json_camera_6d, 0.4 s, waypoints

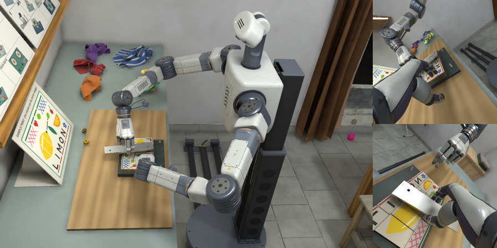R -258 104 1726, -8 79 61, 24 60 -76, 41, tips 15 18 125, 24 73 126, 6 73 126, -10 43 56, -22 42 51. L -156 203 1588, -10 61 79, 6 80 -60, 58, tips 15 -10 124, 24 -83 126, 6 -84 126, -10 -40 66, -21 -39 59. Base. Camera 2029, 7 -79 -61
{"right": {"position": [-0.258, 0.104, 1.726], "rotation": [0.968, -0.087, 0.237, 0.241, 0.604, -0.760], "gripper": 0.041, "thumb": [0.015, 0.018, 0.125], "index": [0.024, 0.073, 0.126], "middle": [0.006, 0.073, 0.126], "ring": [-0.010, 0.043, 0.056], "little": [-0.022, 0.042, 0.051]}, "left": {"position": [-0.156, 0.203, 1.588], "rotation": [0.994, 0.012, 0.112, 0.058, 0.796, -0.603], "gripper": 0.058, "thumb": [0.015, -0.010, 0.124], "index": [0.024, -0.083, 0.126], "middle": [0.006, -0.084, 0.126], "ring": [-0.010, -0.040, 0.066], "little": [-0.021, -0.039, 0.059]}, "base": [0.000, 0.000, 0.000]}

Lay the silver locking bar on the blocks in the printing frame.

{"right": {"position": [-0.219, 0.104, 1.729], "rotation": [0.646, -0.425, 0.634, 0.759, 0.443, -0.477], "gripper": 0.027, "thumb": [0.016, 0.032, 0.123], "index": [0.023, 0.067, 0.125], "middle": [0.006, 0.064, 0.123], "ring": [-0.010, 0.044, 0.056], "little": [-0.021, 0.041, 0.051]}, "left": {"position": [-0.156, 0.202, 1.587], "rotation": [0.994, 0.012, 0.112, 0.059, 0.790, -0.610], "gripper": 0.059, "thumb": [0.015, -0.010, 0.124], "index": [0.024, -0.083, 0.126], "middle": [0.006, -0.084, 0.125], "ring": [-0.010, -0.041, 0.066], "little": [-0.021, -0.039, 0.059]}, "base": [0.000, 0.001, 0.000]}
